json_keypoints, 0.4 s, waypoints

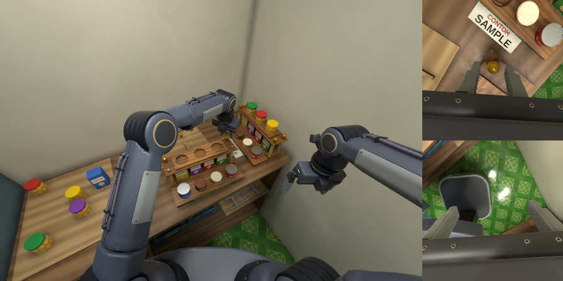R 310 -289 232, 0 0 -100, 0 -100 0, 110. L 622 -67 169, 22 -13 -97, -49 -87 0, 38. Base. Head 1 46. Camera 53 0 726, 69 1 -73, 1 -100 0
{"right": {"points": [310.2, -289.3, 352.4, 310.0, -224.2, 232.4, 310.0, -354.2, 232.3]}, "left": {"points": [595.3, -51.7, 285.2, 608.0, -92.1, 169.2, 636.4, -41.6, 169.2]}, "base": [0.0, 0.0, 0.000], "head": [0.013, 0.811]}

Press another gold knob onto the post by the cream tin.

{"right": {"points": [310.3, -289.2, 352.3, 310.0, -224.2, 232.3, 310.1, -354.2, 232.3]}, "left": {"points": [622.4, 6.4, 288.1, 642.7, -34.1, 173.3, 666.3, 18.9, 173.4]}}
